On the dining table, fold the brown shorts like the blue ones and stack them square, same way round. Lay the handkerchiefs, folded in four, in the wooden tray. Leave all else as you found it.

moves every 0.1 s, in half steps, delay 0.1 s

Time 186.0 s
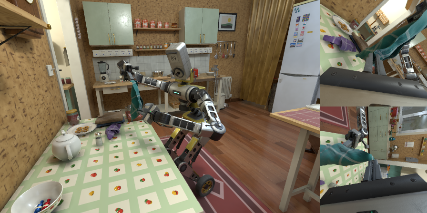C518 R458529488542540419531409472002e450541594 L467578480428502570553436556008e575596438

hold
hold
hold
hold
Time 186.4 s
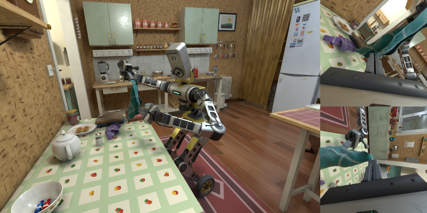C518 R458529488542540419531409472002e450541594 L467578480428502570553436556002e575596438

hold
hold
hold
hold
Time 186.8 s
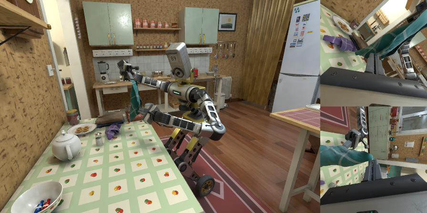C518 R458529488542540419531409472002e450541594 L467578480428502570553436556002e575596438

hold
hold
hold
hold
